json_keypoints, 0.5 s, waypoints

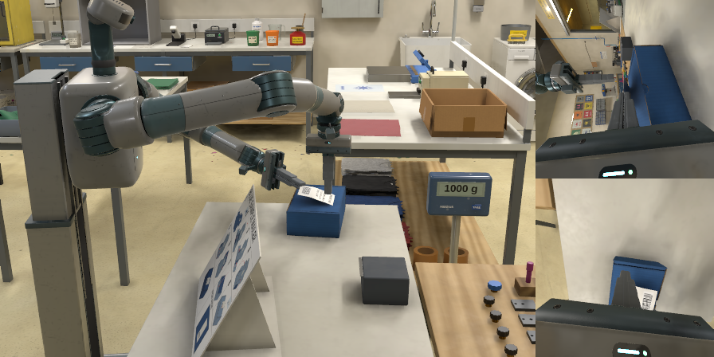R 676 12 950, 0 0 -100, -97 26 0, 0. L 609 149 918, 57 -81 -12, -16 4 -99, 0. Base. Camera 379 -1802 1617, 6 94 -33, 100 -7 -2
{"right": {"points": [676.4, 11.8, 1069.8, 686.1, 9.0, 949.8, 666.8, 14.2, 949.7]}, "left": {"points": [541.1, 247.1, 932.8, 607.7, 149.8, 907.9, 610.8, 149.0, 927.7]}, "base": [0.0, 0.0, 0.000]}

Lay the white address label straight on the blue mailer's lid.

{"right": {"points": [676.5, 11.7, 1069.7, 686.4, 9.0, 949.7, 666.7, 14.3, 949.8]}, "left": {"points": [540.8, 250.6, 925.4, 605.8, 153.9, 895.3, 610.1, 152.7, 914.8]}, "base": [-0.1, -0.1, 0.000]}
